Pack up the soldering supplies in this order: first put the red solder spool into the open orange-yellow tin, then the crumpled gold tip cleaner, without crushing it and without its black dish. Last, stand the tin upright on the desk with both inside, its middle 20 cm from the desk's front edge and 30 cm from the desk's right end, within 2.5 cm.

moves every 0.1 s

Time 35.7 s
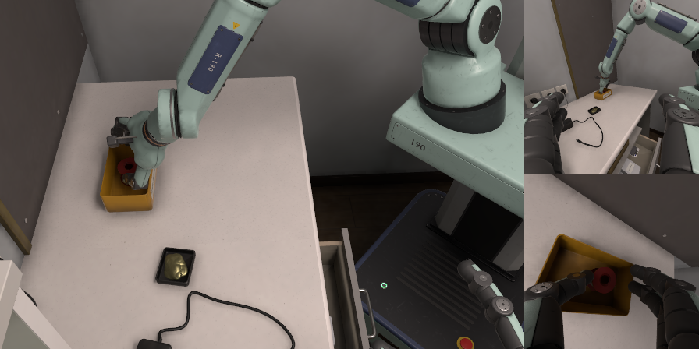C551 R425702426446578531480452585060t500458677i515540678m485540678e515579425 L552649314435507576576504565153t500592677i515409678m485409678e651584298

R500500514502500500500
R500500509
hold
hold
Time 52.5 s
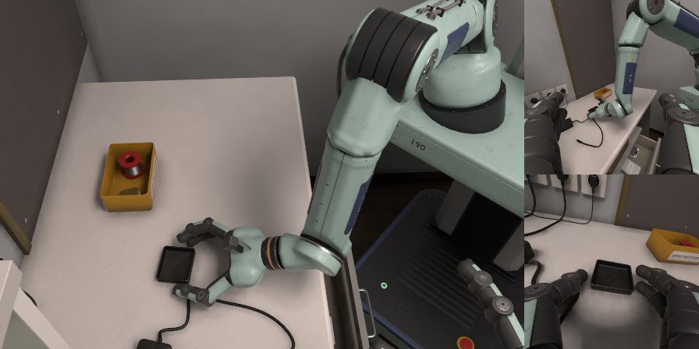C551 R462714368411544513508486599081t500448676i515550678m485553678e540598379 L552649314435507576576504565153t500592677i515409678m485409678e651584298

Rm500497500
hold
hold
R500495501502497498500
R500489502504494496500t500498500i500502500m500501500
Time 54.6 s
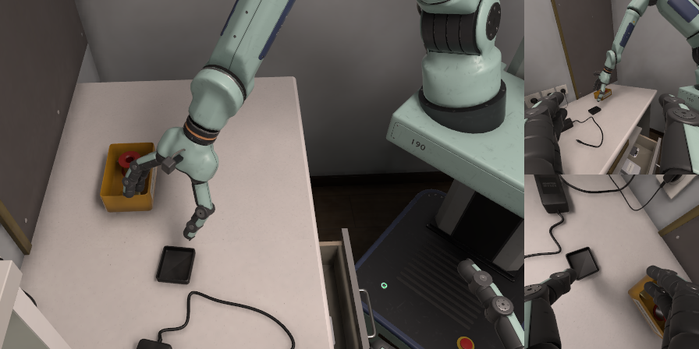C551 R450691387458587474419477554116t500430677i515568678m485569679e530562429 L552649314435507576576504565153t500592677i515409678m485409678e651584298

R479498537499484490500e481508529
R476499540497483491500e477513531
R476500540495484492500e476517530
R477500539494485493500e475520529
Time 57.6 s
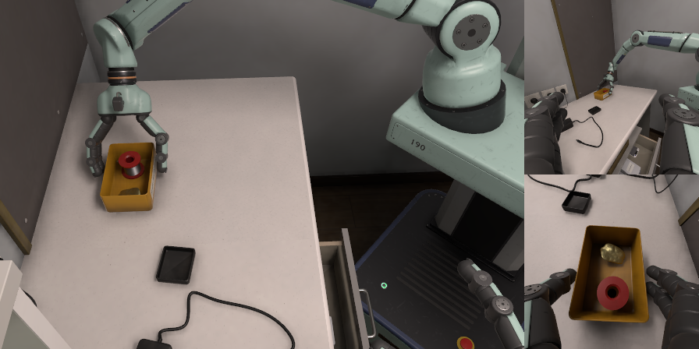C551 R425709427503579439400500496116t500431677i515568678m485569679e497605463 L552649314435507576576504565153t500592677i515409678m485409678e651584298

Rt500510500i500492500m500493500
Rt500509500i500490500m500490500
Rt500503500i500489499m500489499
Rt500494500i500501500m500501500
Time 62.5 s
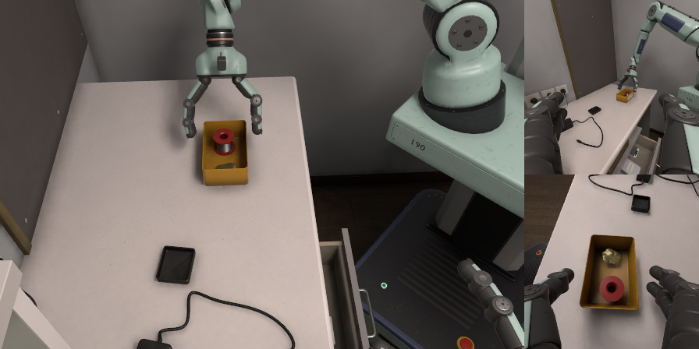C551 R477698448503579439400500495130t500423677i515575678m485575679e521570479 L552649314435507576576504565153t500592677i515409678m485409678e651584298

R500463510t500495500
R499467509t500499500
R499472507
R500477506
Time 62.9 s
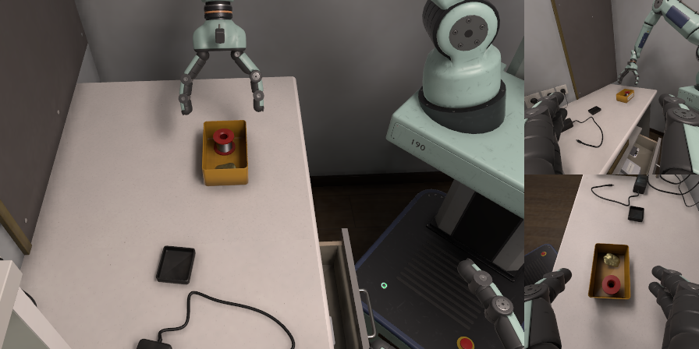C551 R477685451503579439400500496135t500420677i515578678m485578679e529562479 L552649314435507576576504565153t500592677i515409678m485409678e651584298

R500483505
R500490503
hold
R500499500
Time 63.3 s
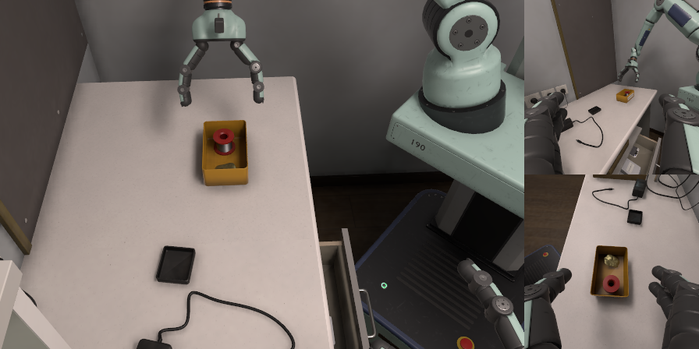C551 R477681452503579439400500495135t500420677i515578678m485578679e532560480 L552649314435507576576504565153t500592677i515409678m485409678e651584298

hold
hold
hold
hold
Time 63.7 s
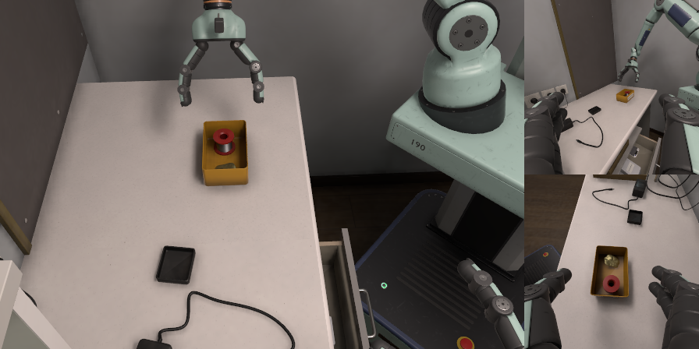C551 R477681452503579439400500495135t500420677i515578678m485578679e532560480 L552649314435507576576504565153t500592677i515409678m485409678e651584298

hold
hold
hold
hold
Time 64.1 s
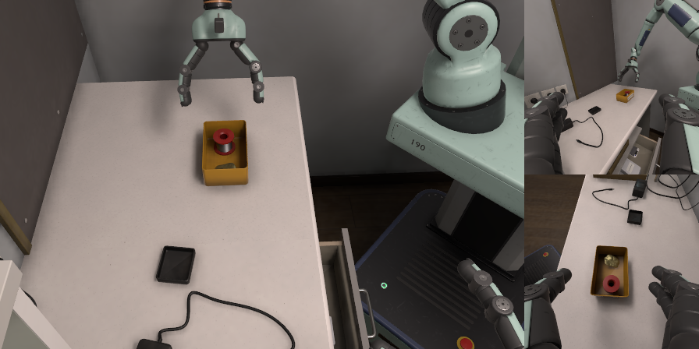C551 R477681452503579439400500495135t500420677i515578678m485578679e532560480 L552649314435507576576504565153t500592677i515409678m485409678e651584298

done
